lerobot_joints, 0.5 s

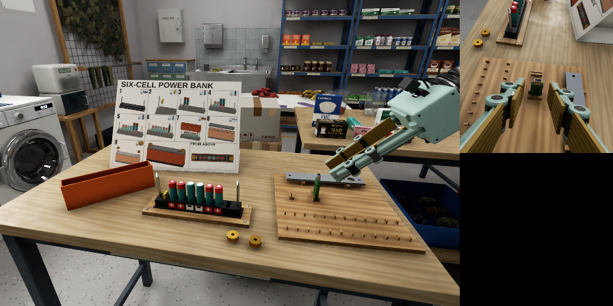R joints 80 50 116 85 45 -160, 391 -671 109, 71 2 -70, 2 -100 0, 40. Torso joints 223. Base. Camera 552 -119 363, 17 -90 -40, -98 -19 1
{"j1.pos": 79.9, "j2.pos": 50.3, "j3.pos": 115.6, "j4.pos": 84.8, "j5.pos": 44.9, "j6.pos": -159.9, "grip.pos": 23, "t1.pos": 223.0, "forward.pos": 0.0, "left.pos": 0.0, "turn_left.pos": 0.0}

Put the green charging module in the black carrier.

{"j1.pos": 79.4, "j2.pos": 51.5, "j3.pos": 114.7, "j4.pos": 84.6, "j5.pos": 44.1, "j6.pos": -160.1, "grip.pos": 23, "t1.pos": 223.1, "forward.pos": 0.0, "left.pos": -0.1, "turn_left.pos": 0.0}
